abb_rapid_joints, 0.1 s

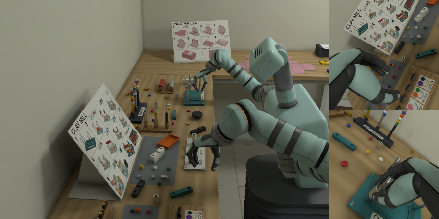R joints 4 66 54 98 123 -115 36, 413 -554 82, 1 24 -97, 100 0 1, 10, tips 13 28 104, 20 51 105, 5 51 105. L joints 95 130 -50 123 149 -80 23, 398 356 227, 0 0 -100, -91 42 0, 40, tips 13 -13 105, 20 -65 106, 5 -66 105. Torso joints 124. Base. Camera 416 1170 783, 10 -90 -43, -100 -10 -2
T_ROB_R: MoveAbsJ [4.4,66.1,54.2,97.6,123.4,-115.5,36.4], vmax, fine, tool0;
T_ROB_R: g_MoveTo 10.2;
T_ROB_R: Set_thumb [13.2,27.8,103.9];
T_ROB_R: Set_index [20.4,50.6,105.5];
T_ROB_R: Set_middle [5.1,50.6,104.6];
T_ROB_L: MoveAbsJ [94.6,129.8,-50.3,122.6,148.9,-80.1,23.3], vmax, fine, tool0;
T_ROB_L: g_MoveTo 39.7;
T_ROB_L: Set_thumb [12.9,-13.3,104.5];
T_ROB_L: Set_index [19.8,-65.5,105.6];
T_ROB_L: Set_middle [5.3,-65.8,105.3];
Set_torso [124.2];
Set_base [0.0,0.0,0.0];

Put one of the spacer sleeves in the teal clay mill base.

T_ROB_R: MoveAbsJ [5.1,62.6,52.1,93.4,125.2,-114.2,33.9], vmax, fine, tool0;
T_ROB_R: g_MoveTo 0.0;
T_ROB_R: Set_thumb [14.6,44.2,97.8];
T_ROB_R: Set_index [18.3,40.6,101.5];
T_ROB_R: Set_middle [5.3,43.2,101.4];
T_ROB_L: g_MoveTo 40.2;
T_ROB_L: Set_thumb [12.9,-12.2,104.6];
T_ROB_L: Set_index [19.8,-65.7,105.6];
T_ROB_L: Set_middle [5.3,-66.0,105.3];
Set_base [0.1,-0.1,0.0];
